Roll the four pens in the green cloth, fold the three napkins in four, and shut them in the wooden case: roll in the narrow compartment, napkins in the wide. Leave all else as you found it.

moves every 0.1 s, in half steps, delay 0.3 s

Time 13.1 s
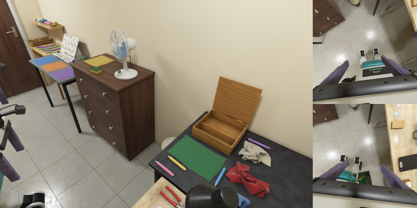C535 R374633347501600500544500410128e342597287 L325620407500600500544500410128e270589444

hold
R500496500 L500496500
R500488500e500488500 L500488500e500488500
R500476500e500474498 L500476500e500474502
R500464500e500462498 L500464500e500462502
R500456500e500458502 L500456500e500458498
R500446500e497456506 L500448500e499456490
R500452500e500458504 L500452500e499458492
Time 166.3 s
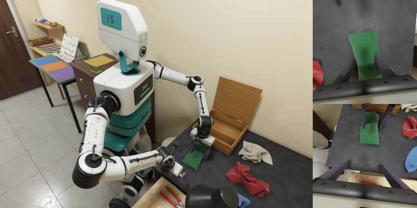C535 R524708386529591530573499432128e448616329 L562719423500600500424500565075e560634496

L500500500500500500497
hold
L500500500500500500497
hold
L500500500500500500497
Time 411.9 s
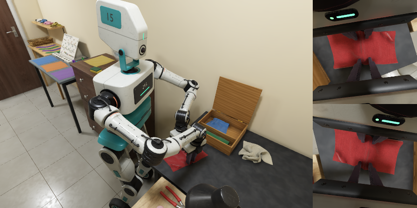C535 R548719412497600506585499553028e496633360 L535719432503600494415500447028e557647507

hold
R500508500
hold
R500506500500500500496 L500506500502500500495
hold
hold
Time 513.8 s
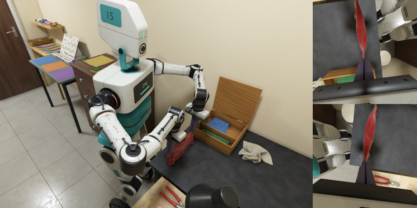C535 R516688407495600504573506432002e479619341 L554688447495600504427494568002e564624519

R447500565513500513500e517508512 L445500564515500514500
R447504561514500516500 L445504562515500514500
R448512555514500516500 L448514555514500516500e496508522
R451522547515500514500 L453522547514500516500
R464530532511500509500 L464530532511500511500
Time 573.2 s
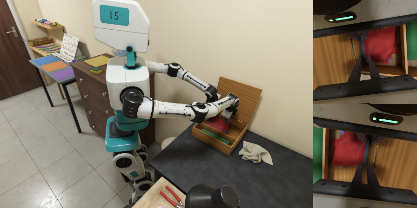C535 R624700485524590536562457565020e548630416 L607700501535590526438543434024e529627532

R478458478489498513500 L480458478491500511500
R478462478489500513503 L480462478489500511500
R480468480491500511500 L480468480489500509500
R482474484493500507500 L482474484493500507500
R489486489495500506500 L489486489495500506500
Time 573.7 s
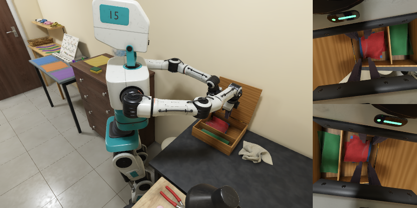C535 R618687478516595527565469570024e550620412 L601687494526595518435531431024e529620534

hold
R500500502 L500500500
Le502490498
Re500498500
hold
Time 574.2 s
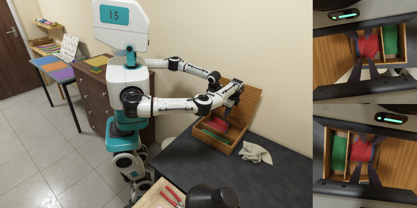C535 R615682475511597522566476571024e550617412 L598682491522597513433524429024e529617535

hold
hold
hold
R503500490500508500500 L496498502500504502500
R506500481502514502504 L492496501502510502503
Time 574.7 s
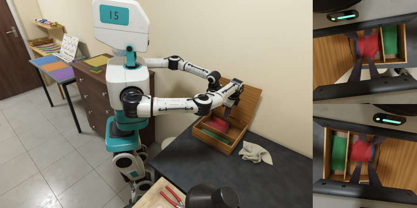C535 R615682475511597522566476571024e550616412 L598682491522597513433524429024e529616535

R509500473502518502500 L488494501502514504500
R509500471502522502506 L486492500500516504504
R509500469502524502500 L486492502499516506500
R510500467504526504500 L484492502501518506503
R512502463504528504500 L482492502501520506500
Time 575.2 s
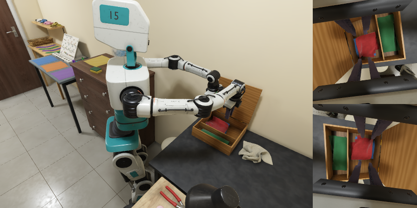C535 R617682471512597522574476563030e550616410 L596681492520597512428523435024e529615536

R512502461504530504505 L480492502499520506500
R511502459504532504500 L479492504499522508500
R511502457504534504500 L477492504501524508500
R511502455504534504500e497494472 L475492503501524508500
R511502453504536504505 L475492503501524508504
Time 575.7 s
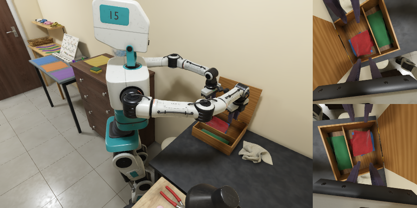C535 R620682461515597521589478540035e550617403 L591679492517598508416519449030e528614541

R509502453504536504500 L475492505501526508500
R509504455503536506500 L475494503501526508500
R509506453505536507500 L475496503499528508500
R509508455507536507500 L475496505499530506500
R507510454507536507500 L473496505499530506500
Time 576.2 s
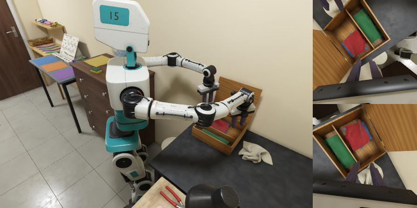C535 R623683449517597519598481508040e549616394 L584677493511599506405512471034e527614545

R507510456505536507503 L473496505499530506500
R507512456505534507500 L475496505499530506500
R505516458508532505500 L477496506499530506500
R502516460508532505500e493504475 L477496504499528506500
R504516462506530505500e494498481 L477498504500526504500
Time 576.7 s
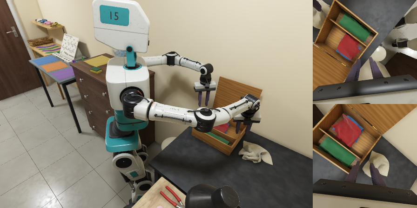C535 R625685436518597519596488473040e547618388 L578676494507600502400507499034e526614551

R504516466506528505500e496506485 L479498506500524504500
R502516468506526505500e494508483 L479500506500522504500
R501514470506524505500 L481498504500520504500
R501514472504522504500 L483500504500518504500
R501512476504520504500 L486498502500518504500
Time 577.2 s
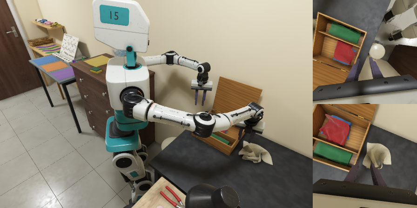C535 R626690426519596520584495446043e545620382 L572675496503600500403503524034e525614555

R502510480504516502500 L488500503500514504500
R501506488502508502500 L492500501500508502500
hold
R500500502500500500500
R500500500
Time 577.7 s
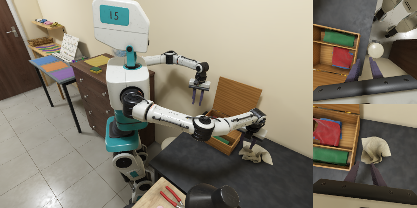C535 R627693419519596520573500432043e544621379 L568675496500600500408500539034e524615557

hold
hold
hold
R500500498496494498500
R502500498494488497500
R502500498494484495500
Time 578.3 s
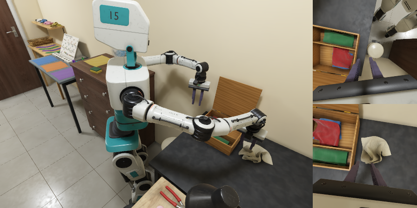C535 R627693419519596520573500432043e544621379 L567675496500600500408500539034e524615557

R502502498494482495500
R502502496492480495500
R502502498492478495500
R504502498491478493500
R504502498491476493500
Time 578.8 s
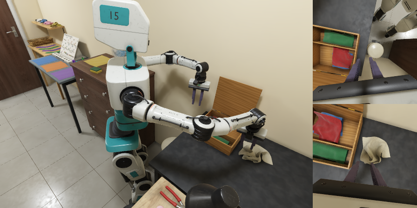C535 R627693419520596518580495440043e544621379 L567675496500600500408500539034e524615557

R502502496491474493500
R504502496491474493500
R504504496489474493500
R504504496489472493500
R504504496489470493500
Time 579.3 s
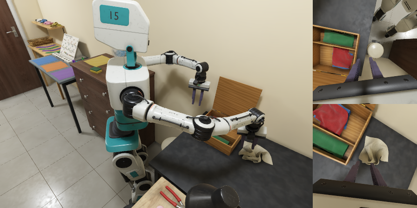C535 R628694418522596515591486460043e544622380 L567675496500600500408500539034e524615557

R504504496489468493500
R506504499489468491500e498494496
R506506497489468491500
R506504497487468491500
R504506496487468491500
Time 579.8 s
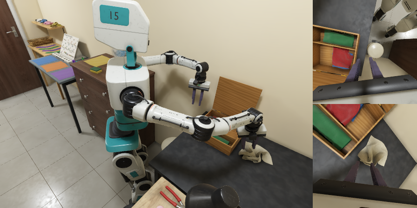C535 R629695417525596511596476489043e544622380 L567675496500600500408500539034e524615557

R504506498487468493500
R506506497487466494500
R506506499484466496500
R504506496482468496500
R504506496482470498500
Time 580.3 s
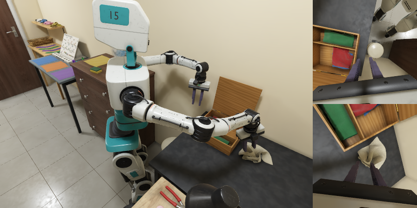C535 R631696416530595508593469521043e544622378 L567675496500600500408500539034e524615557

R504506496484470500500
R504508496484470500500
R504510496482470498500
R506510497484470498500
R506508499484472498500
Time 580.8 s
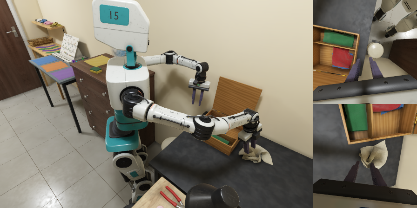C535 R632698416531595503580473553043e545622381 L567675496500600500408500539034e524615557

R504508498484474498500e505494511
R504508498486474498500
R504508496486476498500
R506508497488476499500
R506508501488478499500
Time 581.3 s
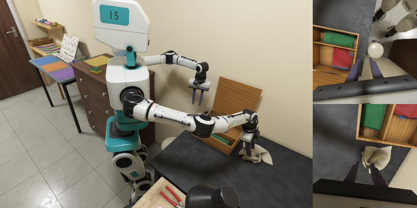C535 R634701415532595496562482576043e546622385 L567675496500600500408500539034e524615557

R504506498488480499500
R502506498490480501500
R502506498490482501500
R504506500490484499500
R504506500492486499500
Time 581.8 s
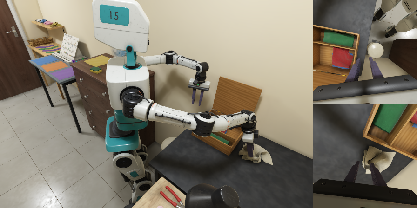C535 R635703415535593492543491590043e546623386 L567675496500600500408500539034e524615557

hold
hold
hold
R502510498
R506522497
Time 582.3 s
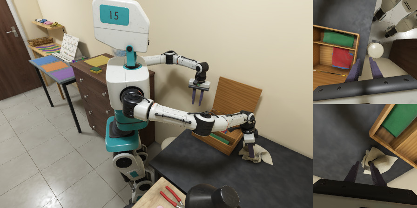C535 R636704414536593490531498595043e547623388 L567675496500600500408500539034e524615557

R508532497
R510532497
R510532497
R508530497
R506528499
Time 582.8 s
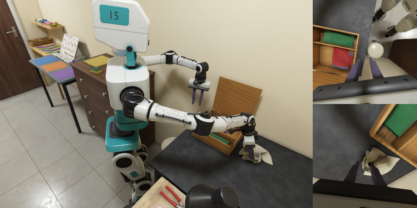C535 R637708414536593490531498595043e547626390 L567675496500600500408500539034e524615557

R506522499
R504518498
R502514498
hold
hold
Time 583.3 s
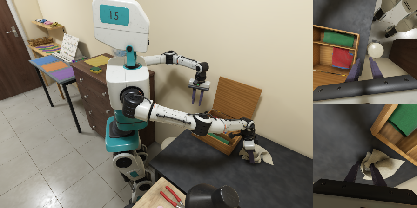C535 R639716413536593490531498595043e547631396 L567675496500600500408500539034e524615557

hold
R500500498500500500491
hold
hold
hold
hold
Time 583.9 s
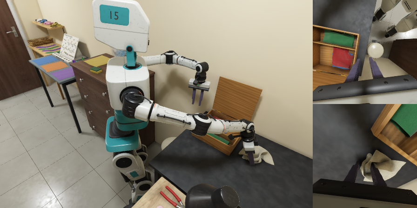C535 R639718413536593490531498595043e547632397 L567675496500600500408500539034e524615557

hold
R500500500500500500490
R500500500500500500490
hold
hold
R500500500500500500490
